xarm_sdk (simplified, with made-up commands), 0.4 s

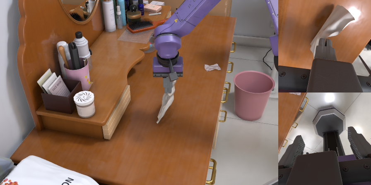R 424 7 1132, 0 0 -100, 0 -100 0, 94. L 363 475 885, 12 -8 -99, -53 -85 1, 2. Camera -428 962 1570, 72 -34 -60, -46 -88 -5
right.set_servo_cartesian([423.7, 6.9, 1131.9, -180.0, 0.0, 0.0])
right.set_gripper_position(850)
left.set_servo_cartesian([363.1, 474.9, 885.0, 179.7, -8.0, -31.8])
left.set_gripper_position(16)

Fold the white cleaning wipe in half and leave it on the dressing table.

left.set_servo_cartesian([388.9, 515.5, 848.9, 183.0, -8.3, -32.4])
left.set_gripper_position(5)
